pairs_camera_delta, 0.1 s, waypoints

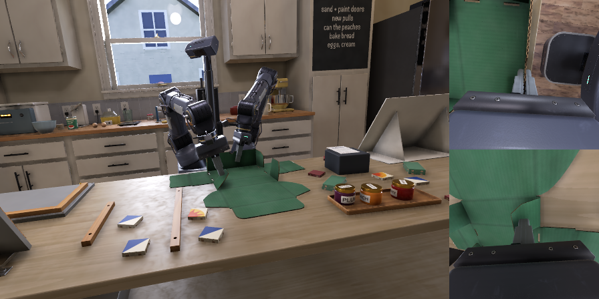R -13 80 861, 32 91 27, -92 36 -13, 0. L 56 41 1060, -18 97 13, -22 -17 96, 3. Base. Camera 1142, -6 -97 -22

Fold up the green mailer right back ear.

R: position x=+21 y=+21 z=+9 rotation rx=-1.2 ry=-1.2 rz=+5.2 | L: position x=+0 y=+1 z=+0 rotation rx=+0.1 ry=+0.3 rz=+0.4 grip=-2 | base forward=+0 left=+0 turn_left=+0.0
